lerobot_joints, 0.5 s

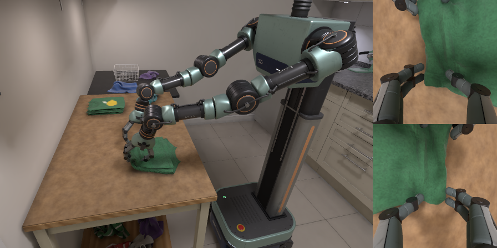R joints 55 -10 23 7 -60 -5, 715 -70 43, 28 24 -93, 94 13 32, 41, tips 0 -30 145, 12 29 146, -12 28 146. L joints 53 -11 27 5 -61 -4, 714 66 44, 30 -23 -93, -93 13 -33, 41, tips 0 30 145, 12 -29 146, -12 -28 146. Torso joints 742. Base. Camera 728 799 632, -25 -83 -50, -96 26 5
{"right_j1.pos": 55.2, "right_j2.pos": -10.3, "right_j3.pos": 22.7, "right_j4.pos": 6.8, "right_j5.pos": -59.7, "right_j6.pos": -4.7, "right_grip.pos": 33, "right_thumb_x.pos": 0.0, "right_thumb_y.pos": -30.2, "right_thumb_z.pos": 145.2, "right_index_x.pos": 11.5, "right_index_y.pos": 28.6, "right_index_z.pos": 146.1, "right_middle_x.pos": -11.5, "right_middle_y.pos": 28.3, "right_middle_z.pos": 146.4, "left_j1.pos": 53.0, "left_j2.pos": -11.0, "left_j3.pos": 26.7, "left_j4.pos": 4.8, "left_j5.pos": -60.7, "left_j6.pos": -3.8, "left_grip.pos": 32, "left_thumb_x.pos": 0.0, "left_thumb_y.pos": 29.7, "left_thumb_z.pos": 145.2, "left_index_x.pos": 11.5, "left_index_y.pos": -28.7, "left_index_z.pos": 146.4, "left_middle_x.pos": -11.5, "left_middle_y.pos": -27.8, "left_middle_z.pos": 146.5, "t1.pos": 742.2, "forward.pos": 0.0, "left.pos": 0.0, "turn_left.pos": 0.0}

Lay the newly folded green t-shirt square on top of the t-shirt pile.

{"right_j1.pos": 54.8, "right_j2.pos": -10.3, "right_j3.pos": 23.4, "right_j4.pos": 6.5, "right_j5.pos": -59.2, "right_j6.pos": -4.7, "right_grip.pos": 32, "right_thumb_x.pos": 0.0, "right_thumb_y.pos": -29.2, "right_thumb_z.pos": 145.7, "right_index_x.pos": 11.5, "right_index_y.pos": 28.5, "right_index_z.pos": 146.7, "right_middle_x.pos": -11.5, "right_middle_y.pos": 27.7, "right_middle_z.pos": 147.0, "left_j1.pos": 53.9, "left_j2.pos": -11.1, "left_j3.pos": 24.9, "left_j4.pos": 4.4, "left_j5.pos": -58.9, "left_j6.pos": -3.8, "left_grip.pos": 18, "left_thumb_x.pos": 0.0, "left_thumb_y.pos": 21.2, "left_thumb_z.pos": 144.2, "left_index_x.pos": 11.5, "left_index_y.pos": -20.5, "left_index_z.pos": 144.9, "left_middle_x.pos": -11.5, "left_middle_y.pos": -19.7, "left_middle_z.pos": 144.9, "t1.pos": 742.3, "forward.pos": -0.2, "left.pos": 0.0, "turn_left.pos": 0.0}
